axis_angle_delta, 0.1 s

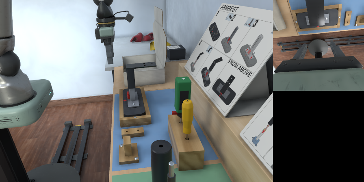R 477 -55 239, 0 0 -100, -1 -100 0, 76. Camera 534 -879 485, 4 90 -44, 99 -8 -7

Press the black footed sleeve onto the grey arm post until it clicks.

done
